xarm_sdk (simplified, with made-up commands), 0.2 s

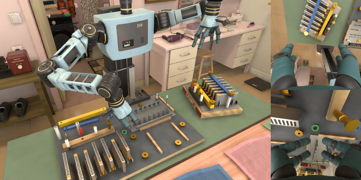R 468 -254 68, -2 29 -96, -100 -5 1, 25, tips 19 -20 109, 19 21 109, -19 21 109, -19 -21 109. L 407 246 292, 0 0 -100, 0 -100 0, 112, tips 19 66 131, 19 -66 131, -19 -66 131, -19 66 131. Base. Camera 964 -510 607, -71 43 -56, 53 85 -3
right.set_servo_cartesian([467.5, -254.1, 67.8, 179.6, 17.2, -87.0])
right.set_gripper_position(189)
right.move_thumb(18.6, -20.1, 108.8)
right.move_index(18.6, 21.0, 108.7)
right.move_middle(-18.6, 21.0, 108.7)
right.move_ring(-18.6, -21.0, 108.7)
left.set_servo_cartesian([406.7, 245.6, 291.7, -179.9, 0.1, 0.0])
left.set_gripper_position(850)
left.move_thumb(18.6, 66.1, 131.0)
left.move_index(18.6, -66.1, 131.0)
left.move_middle(-18.6, -66.1, 131.0)
left.move_ring(-18.6, 66.1, 131.0)
base.move(0.0, 0.0, 0.0)

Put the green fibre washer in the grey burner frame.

right.set_servo_cartesian([467.9, -253.2, 62.0, 179.7, 17.1, -87.0])
right.set_gripper_position(185)
right.move_thumb(18.6, -19.8, 108.8)
right.move_index(18.6, 20.5, 109.3)
right.move_middle(-18.6, 20.5, 109.3)
right.move_ring(-18.6, -20.5, 109.3)
left.set_servo_cartesian([406.7, 245.7, 291.6, -180.0, 0.0, 0.0])
